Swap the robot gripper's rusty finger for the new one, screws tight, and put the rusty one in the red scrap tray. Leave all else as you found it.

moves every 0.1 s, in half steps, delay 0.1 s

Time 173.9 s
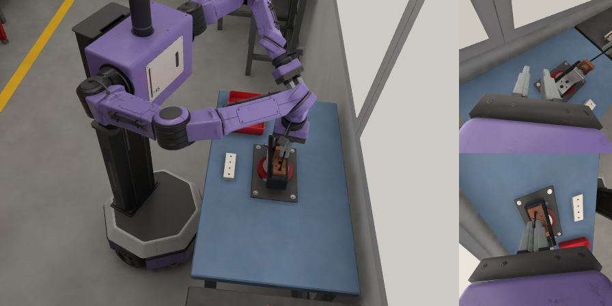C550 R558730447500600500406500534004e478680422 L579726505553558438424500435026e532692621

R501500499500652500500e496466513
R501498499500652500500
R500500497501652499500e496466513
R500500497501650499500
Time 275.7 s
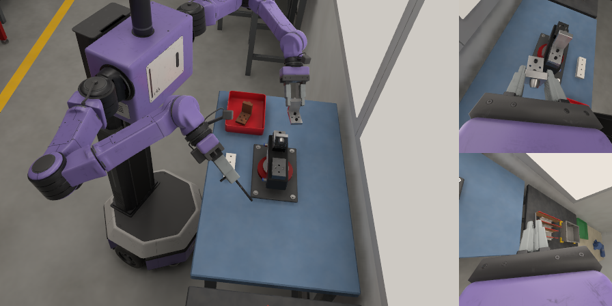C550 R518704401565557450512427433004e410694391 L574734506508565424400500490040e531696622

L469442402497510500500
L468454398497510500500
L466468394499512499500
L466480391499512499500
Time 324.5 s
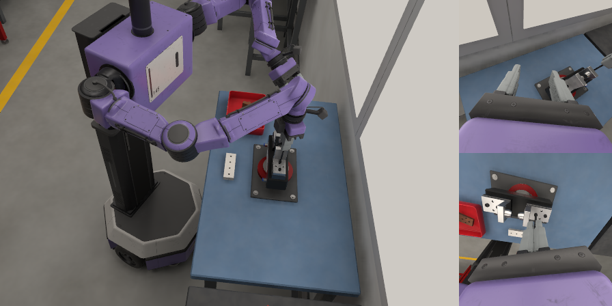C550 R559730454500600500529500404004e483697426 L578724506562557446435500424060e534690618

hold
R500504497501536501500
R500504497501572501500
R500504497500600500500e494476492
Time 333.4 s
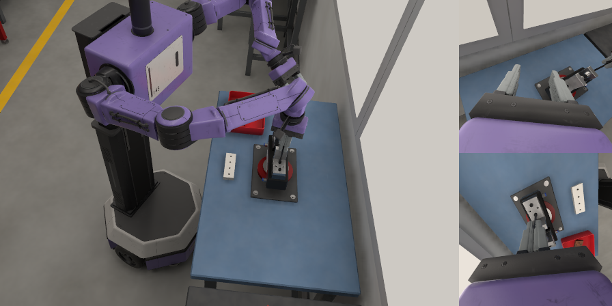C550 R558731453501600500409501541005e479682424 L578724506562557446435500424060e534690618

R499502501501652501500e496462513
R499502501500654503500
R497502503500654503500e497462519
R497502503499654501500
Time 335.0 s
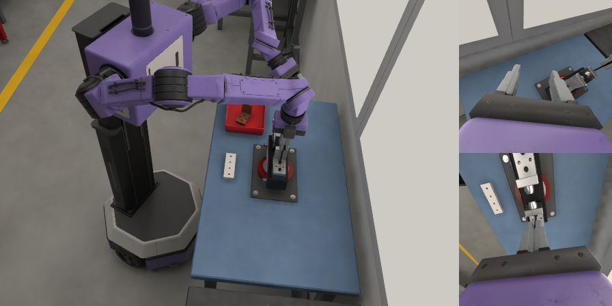C550 R558731454500600501600500490004e477661436 L578724506562557446435500424060e534690618

hold
hold
R499494499500492500500
R499488499500480500500
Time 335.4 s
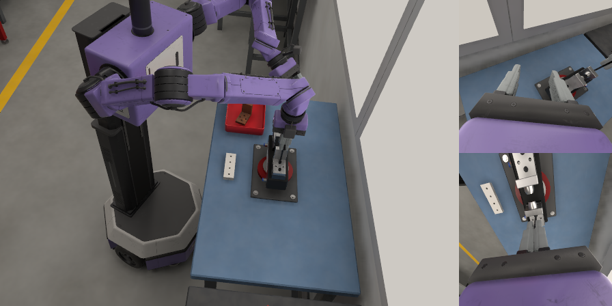C550 R558731454500600500599500490004e477661437 L578724506562557446435500424060e534690618

R499488499500438500500e499512480
R497492500500396500500e500524470
R496498499500364500500e502534464
R497500497500352500500
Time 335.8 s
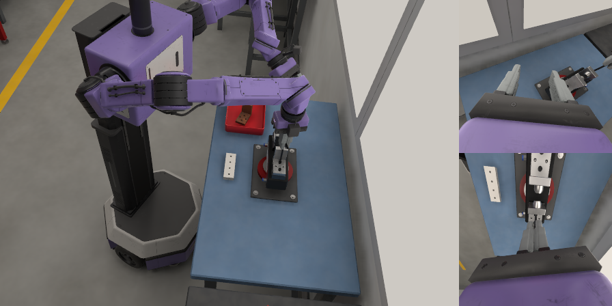C550 R558729454500600500596500529004e477662434 L578724506562557446435500424060e534690618

R497500494500350500500e504538469
R498500496500350500500
R498500496500350500500e504540474
R498500496500348500500
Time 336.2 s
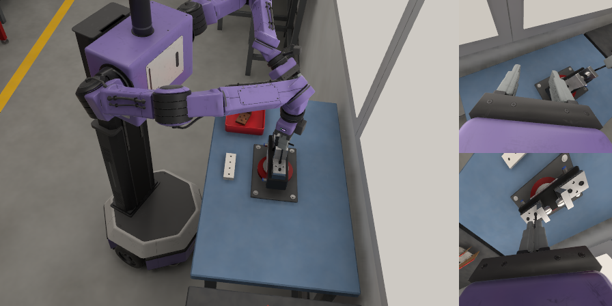C550 R557729454500600500539500592004e477668429 L578724506562557446435500424060e534690618

R500500497500348500500e505542480
R500500497500348500500
R501500496500350500500e509546487
R501500496499350499500
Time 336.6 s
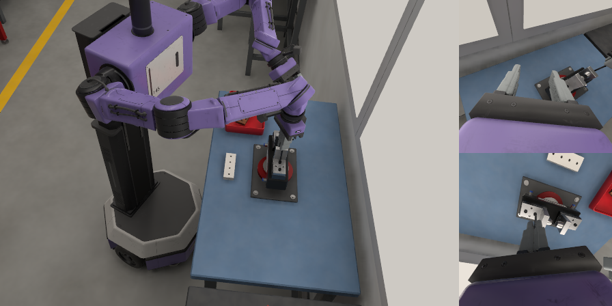C550 R557729453500600500452500588004e478675425 L578724506562557446435500424060e534690618

R503502497499350499500e508544491
R504502498499348499500
R503502500500348500500e510544498
R504500501500348500500
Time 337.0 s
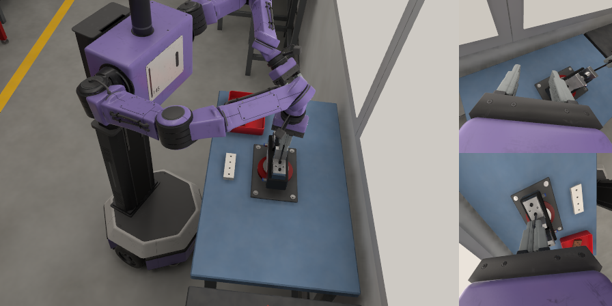C550 R558729453500600500402500519004e479682424 L578724506562557446435500424060e534690618

R504500501500350500500e510544504
R504500501500350500500
R503502503500348500500e507544507
R502502504500348500500
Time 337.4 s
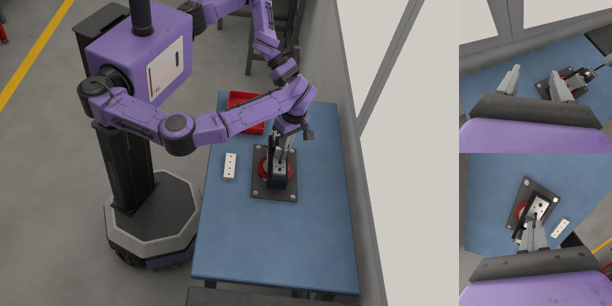C550 R559729453500600500423500436004e481689424 L578724506562557446435500424060e534690618

R500502503500348500500e505542507
R500500503500350500500
R499500504500348500500e506542511 Le500498500
R499502504500358500500e503530508
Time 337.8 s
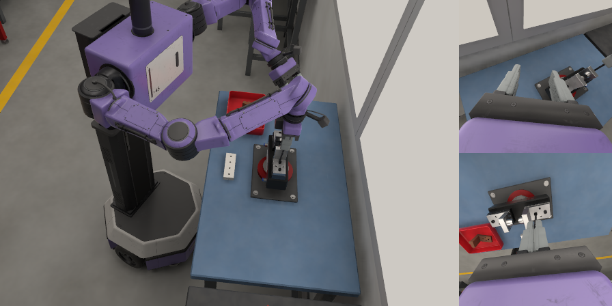C550 R559729454500600500502500400004e482695426 L578724506562557446435500424060e534690618

R499506501500398500500
R499510501500454500500
R500510500500532500500
R501510499500594500500
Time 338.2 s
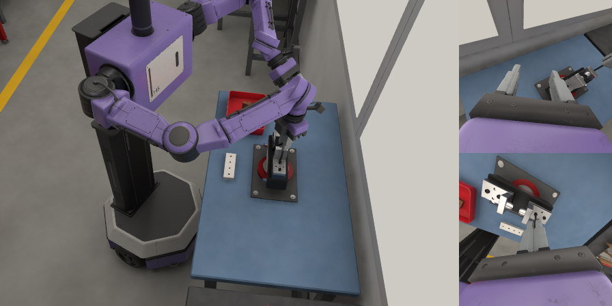C550 R559730454500600500553500415004e483699427 L578724506562557446435500424060e534690618

R501510496501634501500e492466488
R501510496501650501500e489466488
R500510494501656501500e491468489
R498510496500656500500e494464492
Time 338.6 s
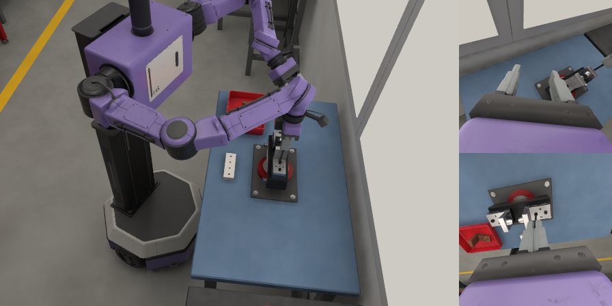C550 R559730454500600500493500400005e482694425 L577724506562557446435500424060e534690618

R498510496500656500500e491464492
R497510497501656501500e490462493
R497510497501656501500e494466497
R497510497501656501500e493462499
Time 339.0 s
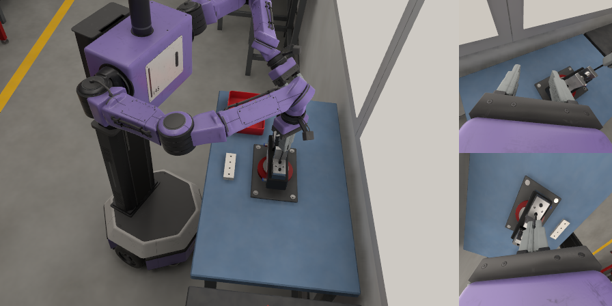C550 R558730453501600500412501452005e481688424 L577724506562557446435500424060e534690618

R496510499500656503500e493464502
R496510499500658503500e493462505
R497510500500658503500e490460508
R497510500500656503500e493462510
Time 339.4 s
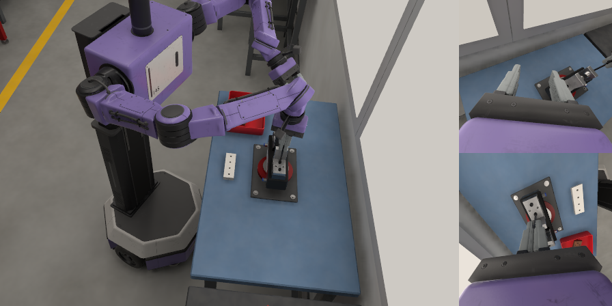C550 R558730453501600500408501539005e479681424 L577724506562557446435500424060e534690618

R497510500501656501500e495460512
R497510503501656501500e495460514
R497510503500656503500e495460520
R500510503500656503500e497462524
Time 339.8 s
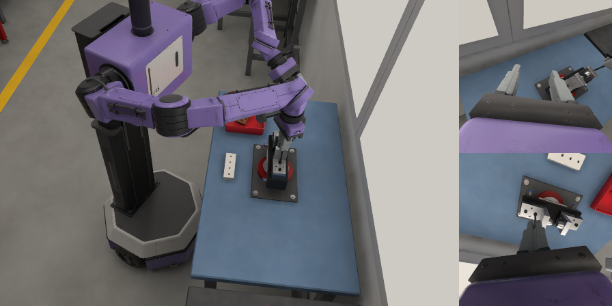C550 R557730454501600500474500596005e478674426 L577724506562557446435500424060e534690618

R500510503500656503500e498466526
R503502503500656500500e497462527
R501502501500656500500
R503502500500656500500
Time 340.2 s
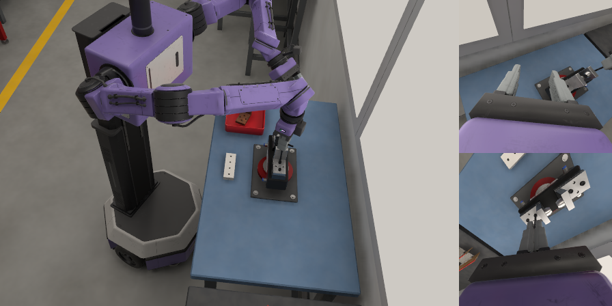C550 R557731454500600500559501581005e478668430 L578724506562557446435500424060e534690618

R503502500500656500500e499468534
R503502500500646500500
R503502500499604499500
R501502499
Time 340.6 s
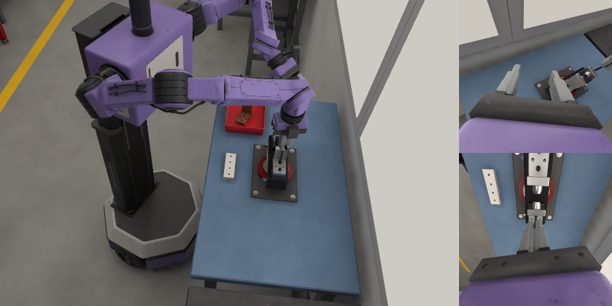C550 R558731454500600501600500505005e477662436 L578724506562557446435500424060e534690618

hold
R500502497500504500500
hold
hold
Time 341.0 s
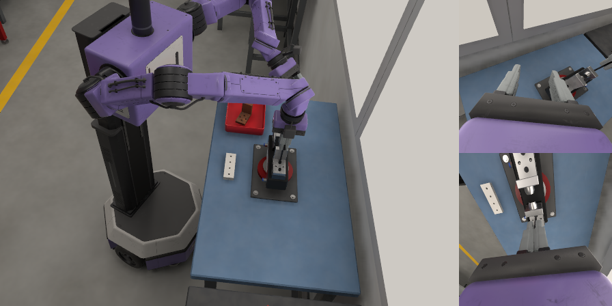C550 R558731455500600500600500490004e477660437 L578724506562557446435500424060e534690618

R499494499499494501500
R499488499499480501500
R499486499499440501500
R497490497500396500500e500520473
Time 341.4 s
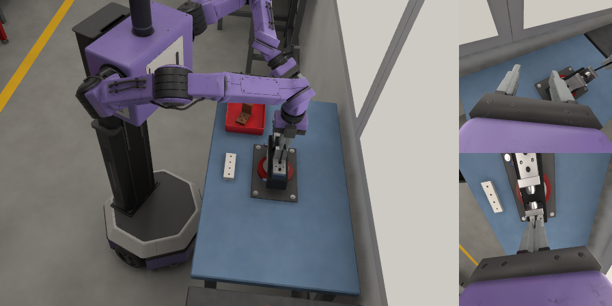C550 R558730454500600500600500497005e477660437 L578724506562557446435500424060e534690618

R496496499500366500500e501530463
R497500497500354500500
R498502496500350500500
R498502496500348500500e501538469
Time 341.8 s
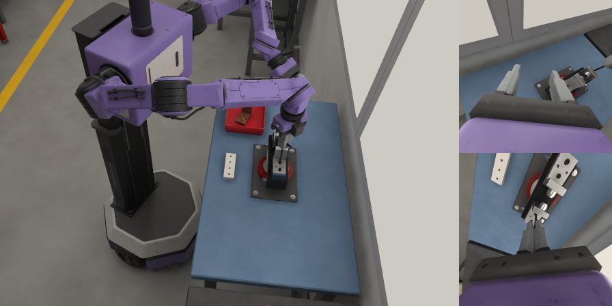C550 R558729454500600500575500566005e477664433 L578724506562557446435500424060e534690618

R497500497500348500500
R498500496500350500500e503544473
R500500494500350500500
R501500496500350500500e506544481
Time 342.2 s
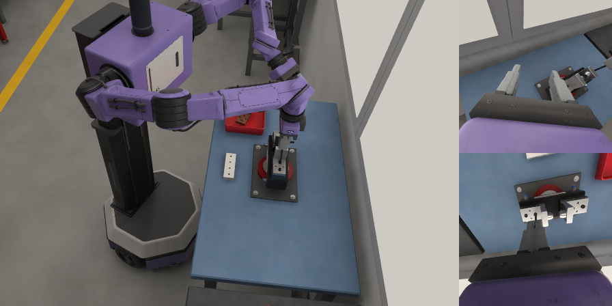C550 R557729454500600500495500600005e478670428 L578724506562557446435500424060e534690618

R503500497500348500500
R503500497500348500500e506544487
R503502497500348500500
R503502497500348500500e505544491
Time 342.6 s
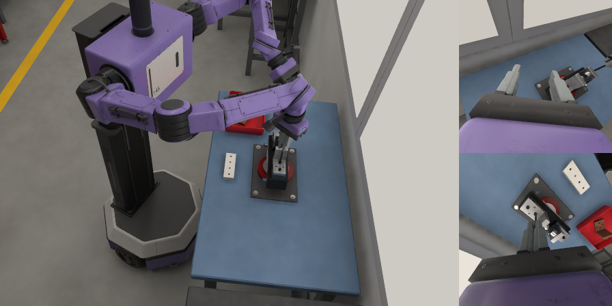C550 R558729453500600500419500559004e479677425 L578724506562557446435500424060e534690618

R503502500500350500500
R504500501500350500500e507544498
R503500503500350500500
R503500503500348500500e504544501
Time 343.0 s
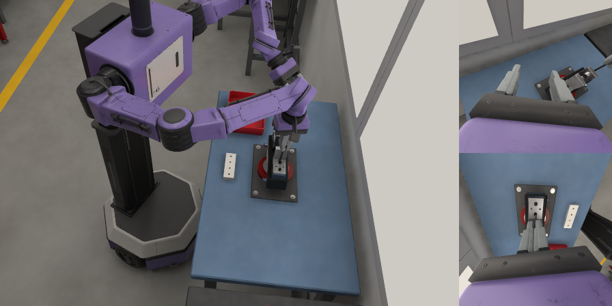C550 R558729453499600500403500475004e480684424 L578724506562557446435500424060e534690618

R503502503499348499500
R503502503501348499500e509540505
R502500504501348499500e506544505
R500500503500350500500
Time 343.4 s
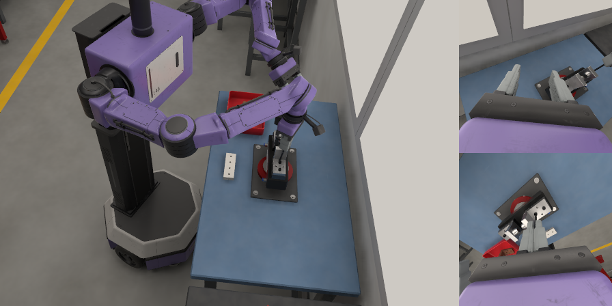C550 R559729453500600500459500409005e482691425 L578724506562557446435500424060e534690618

R499502504500350500500
R499500504500358500500e506538511 Le501500499
R499506501500398500500
R500510500500454500500
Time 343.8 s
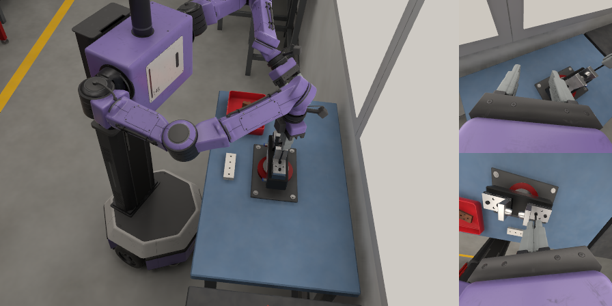C550 R559730454500600500542500409004e483697426 L578724506562557446435500424060e534691618

R499512499500530500500
R500510497500594500500e495484490
R501510496500634500500e492472488 Le500502500
R501510496500650503500e494466492
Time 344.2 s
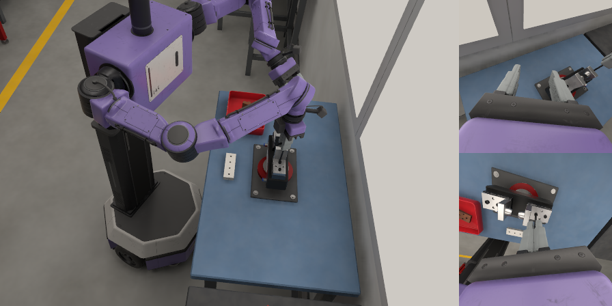C550 R559730454501600500526500403005e483698426 L577724506562557446435500424060e535691618

R500510494500656503500e494462492
R498510496501656501500e492464490
R497510494501656501500e494464492
R496510496501656501500e493464493
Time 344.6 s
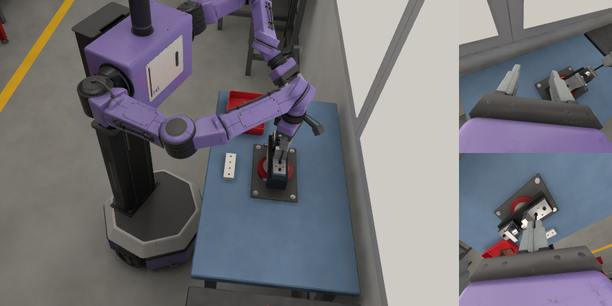C550 R559730453501600500441500419005e482692424 L577724506562557446435500424060e535691618

R497510497500656503500e491462498
R497510497500656503500e494464500
R496510499500656503500e493462502
R496510499501658501500e493460502
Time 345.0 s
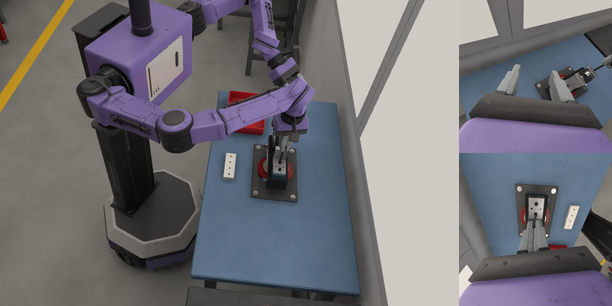C550 R558730453501600500400501495005e480685424 L577724506562557446435500424060e535691618

R497510500500658503500e493460507
R497510500500656503500e492460509
R496510502500656503500e495460512
R497510503500656503500e495460514
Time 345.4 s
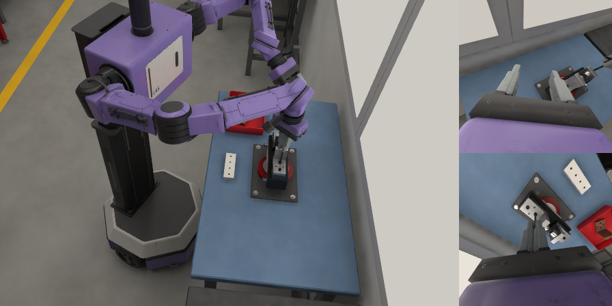C550 R558730453501600500434500576005e479678424 L577724506562557446435500424060e534691618

R497508503500656503500e497462519
R499508501500656503500e497462521
R500508503501656501500e500464524
R501508501501656501500e496462526
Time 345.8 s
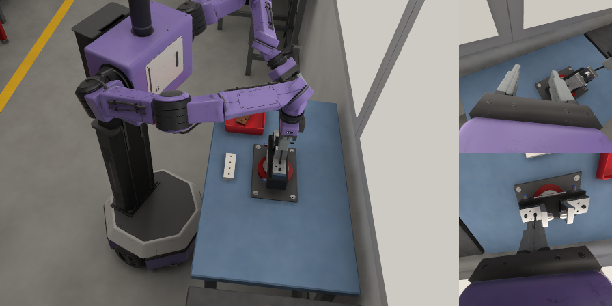C550 R557731454500600500518500598005e478671427 L578724506562557446435500424060e535691618

R503502503500656500500e497462530
R501502501500656500500
R503502500500654500500e499466534
R503502500500646500500
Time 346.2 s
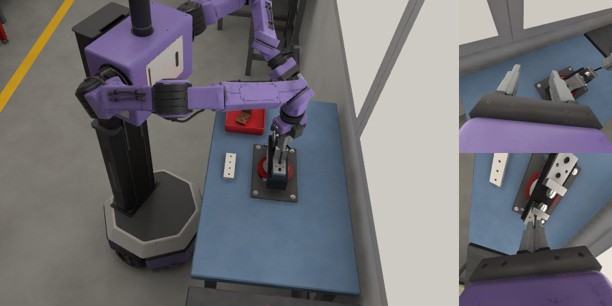C550 R558731454500600500589500546005e478665432 L578724506562557446435500424060e535691618

R503502500499604501500
R501502499499556501500
hold
hold
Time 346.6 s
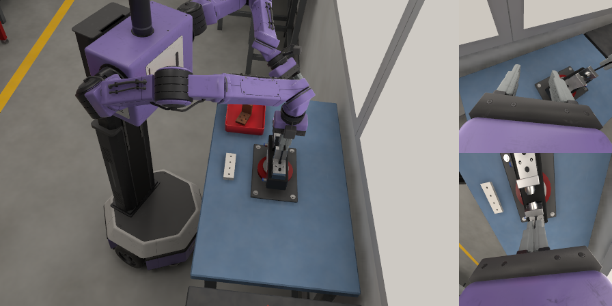C550 R558731455500600500600500491005e478661437 L578724506562557446435500424060e535691618

hold
R499494499500492500500
R499488499500480500500
R499486499500440500500e498510482
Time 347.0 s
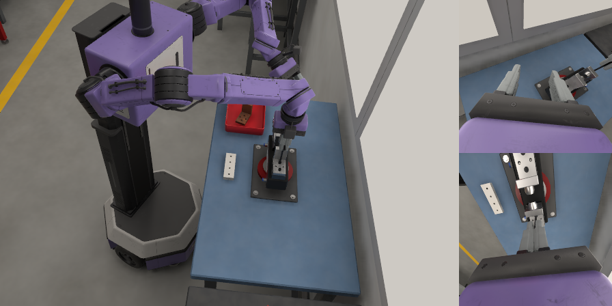C550 R558731454500600501600500492005e478661437 L578724506562557446435500424060e534691618

R497490497499396499500e500522470
R496496499500364500500e501530466
R496500496500352500500
R497502497500350500500e503536467
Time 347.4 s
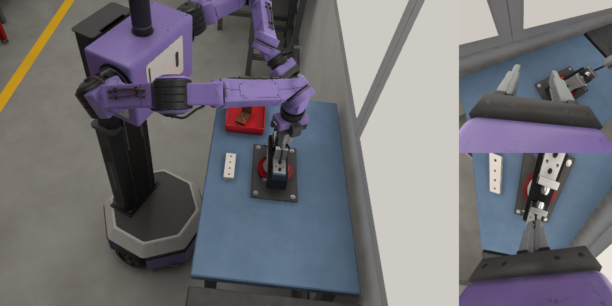C550 R558729454500600500587500549005e477663433 L578724506562557446435500424060e534691618

R497502497500350500500
R498500496500350500500e504544471
R500500494500348500500
R500500494500348500500
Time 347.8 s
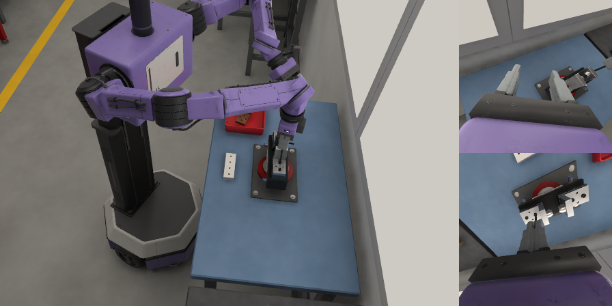C550 R557729454500600500518500598005e478669428 L578724506562557446435500424060e534691618

R501500496500348500500e506542484
R503500497500350500500
R503502497500350500500e508548488
R503502497499350499500
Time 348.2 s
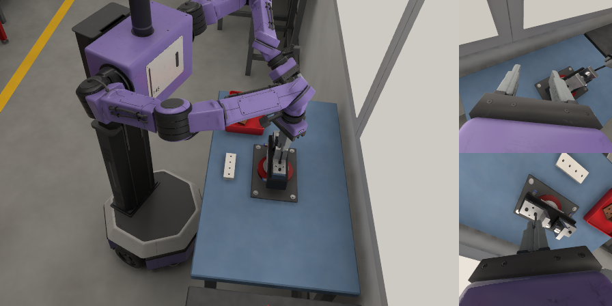C550 R558729453499600500434500575005e479676425 L578724506562557446435500424060e534691618

R503502500500348500500
R503500500500348500500e506540497
R504500501500348500500
R504500501500348500500e507546501
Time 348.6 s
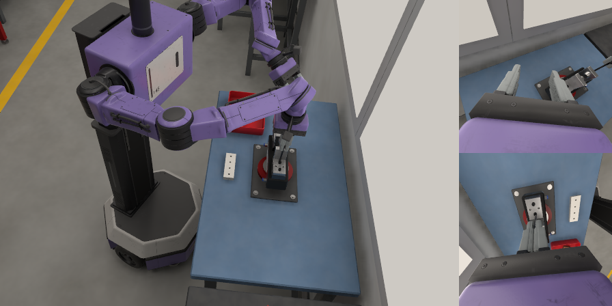C550 R558730453500600500400500496005e480683424 L578724506562557446435500424060e534691618

R504500501500350500500
R503502503500350500500e509542505
R501502501501350499500
R500502503501348499500e504544504
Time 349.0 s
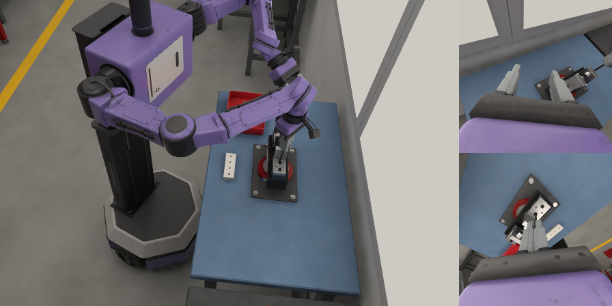C550 R559730453500600500440499420005e481690425 L578724506562557446435500424060e535691618

R499500504500348500500
R499500504500348500500e508542512 Le500502500
R499500504500356500500
R500506503500398500500
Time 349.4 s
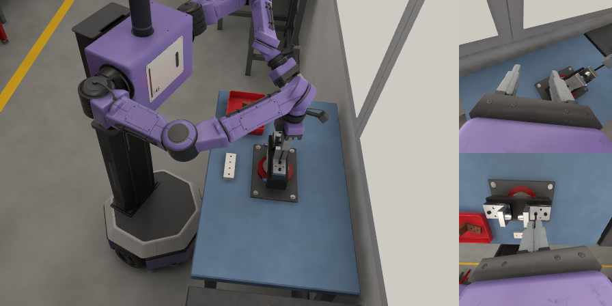C550 R559730454500600500524500403005e483697426 L578724506562557446435500424060e534691618

R499512501500454500500
R500510500500532500500e496502496
R500508497500594500500e497484492
R501508496501634501500e495476488
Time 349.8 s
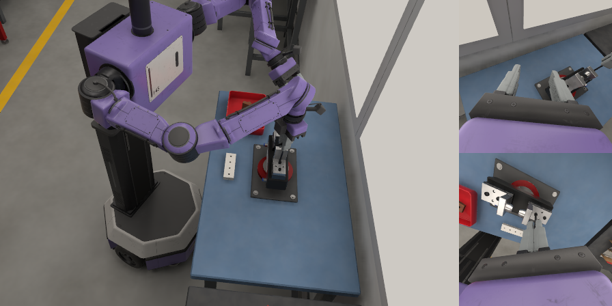C550 R559730454501600500543500410005e483700427 L577724506562557446435500424060e535691618

R501508496501650501500e494466489
R500508494501656501500e494466489
R498508496499658501500e488464489
R498508496499656501500e493464493
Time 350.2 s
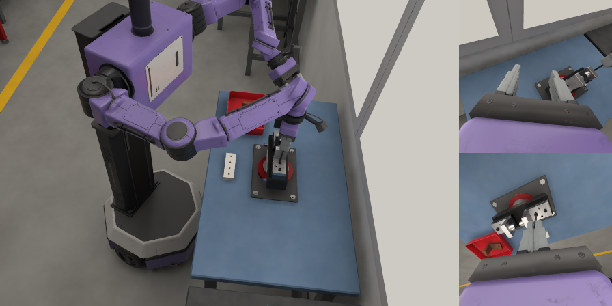C550 R559730453501600500461500408005e482695425 L578724506562557446435500424060e535691618

R497508497500656503500e490464493
R497508497501656501500e490462493
R496508496501656501500e493462496
R496508499501656501500e493460499
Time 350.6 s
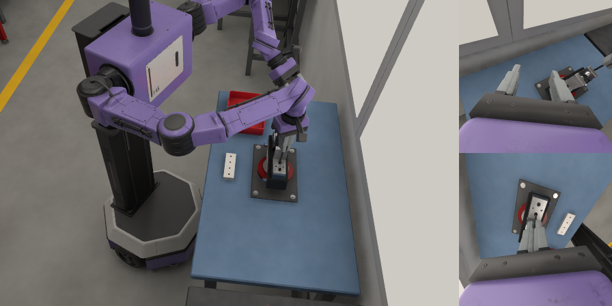C550 R558730453501600500404501473005e481688424 L578724506562557446435500424060e535691618

R496508499500656503500e489460501
R496508502500658503500e495462506
R496508502500658503500e493460507
R496508502500656503500e493460510
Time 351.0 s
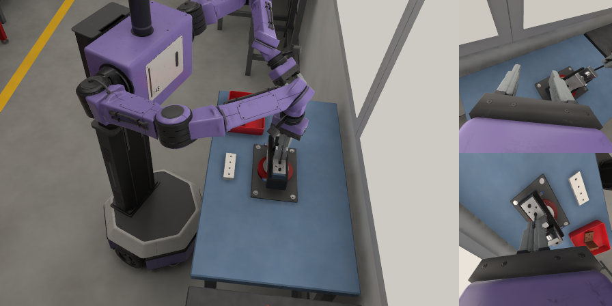C550 R558730453501600500419500559005e479681424 L578724506562557446435500424060e535691618

R497508503500656503500e491458513
R497508503500656503500e495460517
R499508501500656503500e497460521
R501504501500656500500e497460521
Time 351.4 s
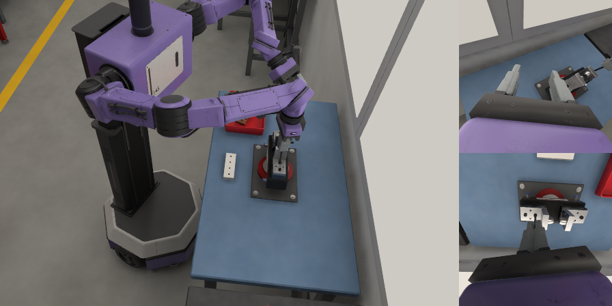C550 R557731454500600500496500600005e478674426 L578724506562557446435500424060e535691618

R501502501500654500500
R503502503499654499500e497462527
R503502503500654500500
R504502501500654500500e499468531
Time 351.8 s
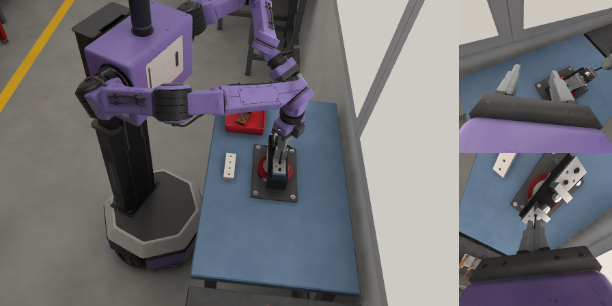C550 R558731454500600500576500564005e478667430 L578724506562557446435500424060e535691618

R503502500500644500500
R503502500500602500500
R500502500500554500500
hold
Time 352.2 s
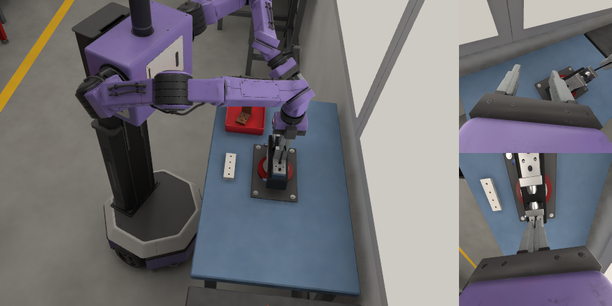C550 R558731454500600500600500495005e478662435 L578724506562557446435500424060e535691618

hold
hold
R499494499499494501500
R499488499499482501500
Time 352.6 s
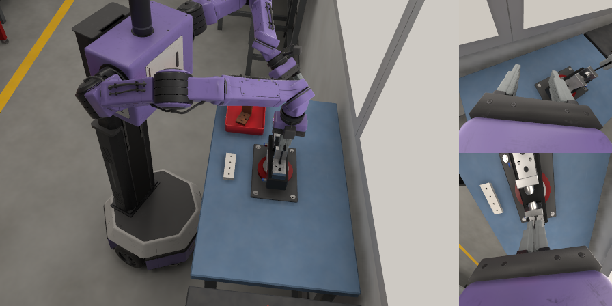C550 R558731454500600501600500490005e477661436 L578724506562557446435500424060e535691618

R499486499499440501500e499512486
R496490499500396500500e500522473
R496496499500364500500e501532466
R497500497500352500500
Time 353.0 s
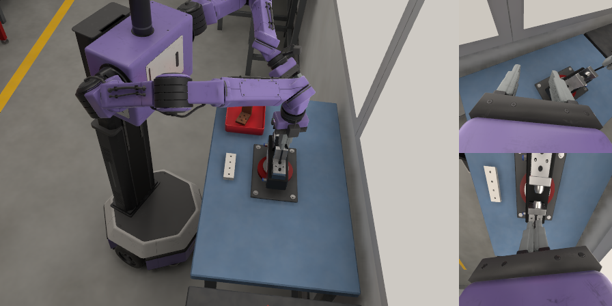C550 R558730454500600500596500529005e477663434 L578724506562557446435500424060e534691618

R498502496500350500500
R498502496500350500500e501538472
R498500496500350500500
R498500496500350500500e504546474
